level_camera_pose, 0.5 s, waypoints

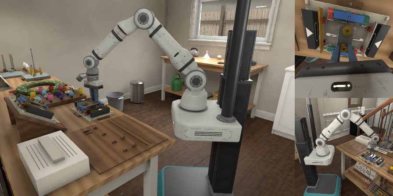R -310 399 1104, 0 100 0, -84 0 55, 21. Base. Camera 459, 0 33 94, 100 0 0
R422600526500600500416500555021 B500500500

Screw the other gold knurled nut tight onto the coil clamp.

R422600526500600500490500600036
